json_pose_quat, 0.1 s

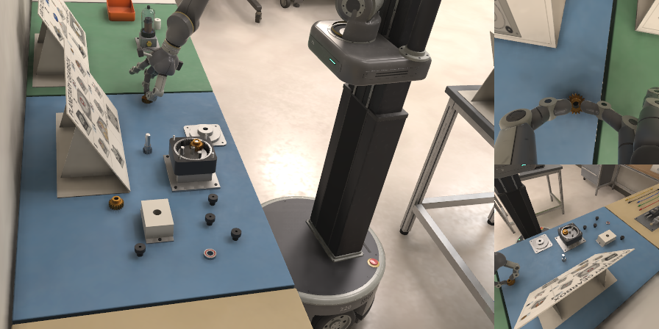R 605 -307 29, 40 -2 -91, -1 -100 2, 14, tips 0 -20 158, 30 122 159, 0 17 161, -30 121 160. Base. Camera 1038 1364 1044, -37 -72 -59, -92 37 12
{"arm": {"position": [0.605, -0.307, 0.029], "rotation": [0.010, 0.978, -0.001, 0.206], "gripper": 0.014, "thumb": [0.000, -0.020, 0.158], "index": [0.030, 0.122, 0.159], "middle": [0.000, 0.017, 0.161], "ring": [-0.030, 0.121, 0.160]}, "base": [0.000, 0.000, 0.000]}

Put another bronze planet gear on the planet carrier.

{"arm": {"position": [0.605, -0.307, 0.028], "gripper": 0.000, "thumb": [0.000, -0.019, 0.157], "index": [0.030, 0.125, 0.157], "middle": [0.000, 0.013, 0.159], "ring": [-0.030, 0.124, 0.157]}}
